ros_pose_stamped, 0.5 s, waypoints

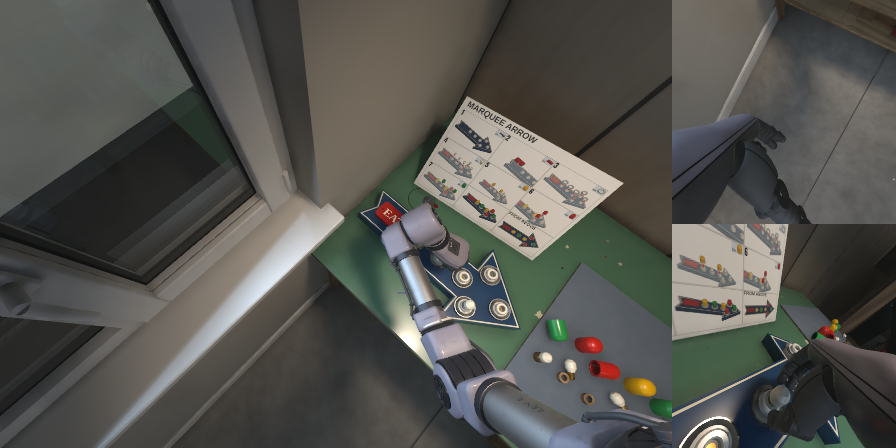R 367 -362 889, 0 0 -100, -52 -85 0, 34, tips 15 22 124, 23 71 125, 5 71 125, -11 40 65, -27 38 58. L -167 256 660, -79 -9 -61, -61 -3 79, 96, tips 15 12 123, 26 -105 124, 5 -106 125, -16 -106 122, -40 -102 103. Base. Camera 214 -15 1733, 35 -10 -93, -27 -96 0
right_pose: {position: {x: 0.3667, y: -0.3623, z: 0.8891}, orientation: {x: -0.963, y: 0.270, z: -0.001, w: 0.002}}
right_gripper: {position: 0.0343}
right_thumb: {thumb_x: 0.0146, thumb_y: 0.0218, thumb_z: 0.1241}
right_index: {index_x: 0.0226, index_y: 0.0710, index_z: 0.1251}
right_middle: {middle_x: 0.0050, middle_y: 0.0713, middle_z: 0.1248}
right_ring: {ring_x: -0.0113, ring_y: 0.0398, ring_z: 0.0647}
right_little: {little_x: -0.0273, little_y: 0.0385, little_z: 0.0578}
left_pose: {position: {x: -0.1666, y: 0.2561, z: 0.6596}, orientation: {x: 0.659, y: -0.608, z: -0.288, w: 0.337}}
left_gripper: {position: 0.0960}
left_thumb: {thumb_x: 0.0150, thumb_y: 0.0121, thumb_z: 0.1231}
left_index: {index_x: 0.0259, index_y: -0.1055, index_z: 0.1244}
left_middle: {middle_x: 0.0050, middle_y: -0.1062, middle_z: 0.1253}
left_ring: {ring_x: -0.0161, ring_y: -0.1064, ring_z: 0.1217}
left_little: {little_x: -0.0397, little_y: -0.1020, little_z: 0.1032}
base: {forward: 0.0000, left: 0.0000, turn_left: 0.000}

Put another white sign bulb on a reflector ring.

right_pose: {position: {x: 0.3509, y: -0.3729, z: 0.9106}, orientation: {x: -1.000, y: 0.020, z: -0.002, w: -0.001}}
right_gripper: {position: 0.0345}
right_thumb: {thumb_x: 0.0138, thumb_y: 0.0213, thumb_z: 0.1238}
right_index: {index_x: 0.0231, index_y: 0.0711, index_z: 0.1251}
right_middle: {middle_x: 0.0050, middle_y: 0.0720, middle_z: 0.1246}
right_ring: {ring_x: -0.0115, ring_y: 0.0399, ring_z: 0.0652}
right_little: {little_x: -0.0275, little_y: 0.0382, little_z: 0.0591}
left_pose: {position: {x: -0.1677, y: 0.2562, z: 0.6599}, orientation: {x: 0.658, y: -0.609, z: -0.289, w: 0.337}}
left_thumb: {thumb_x: 0.0150, thumb_y: 0.0120, thumb_z: 0.1231}
left_index: {index_x: 0.0259, index_y: -0.1054, index_z: 0.1244}
base: {forward: -0.0001, left: 0.0000, turn_left: 0.000}
